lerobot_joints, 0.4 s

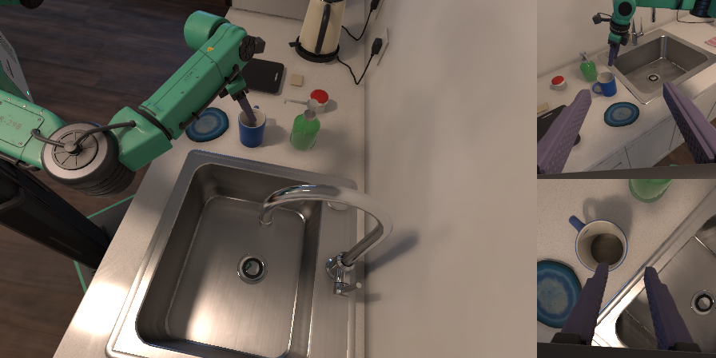R joints 75 64 -65 86 -107 84 28, 535 -296 1078, 34 -5 -94, -13 -99 0, 39. L joints 39 46 5 116 -69 88 -24, 363 97 1321, 24 -89 -38, -97 -25 -2, 80. Torso joints 849. Camera 264 -718 1581, 34 39 -85, 82 -56 7
{"right_j1.pos": 75.4, "right_j2.pos": 63.7, "right_j3.pos": -64.6, "right_j4.pos": 86.5, "right_j5.pos": -106.7, "right_j6.pos": 84.1, "right_j7.pos": 27.5, "right_grip.pos": 49, "left_j1.pos": 38.5, "left_j2.pos": 46.3, "left_j3.pos": 4.9, "left_j4.pos": 116.1, "left_j5.pos": -68.9, "left_j6.pos": 87.9, "left_j7.pos": -24.4, "left_grip.pos": 100, "t1.pos": 848.7}

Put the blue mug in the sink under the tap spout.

{"right_j1.pos": 73.0, "right_j2.pos": 61.7, "right_j3.pos": -65.7, "right_j4.pos": 83.3, "right_j5.pos": -108.1, "right_j6.pos": 80.4, "right_j7.pos": 26.8, "right_grip.pos": 49, "left_j1.pos": 38.6, "left_j2.pos": 46.3, "left_j3.pos": 4.8, "left_j4.pos": 116.0, "left_j5.pos": -68.9, "left_j6.pos": 87.9, "left_j7.pos": -24.5, "left_grip.pos": 100, "t1.pos": 848.6}
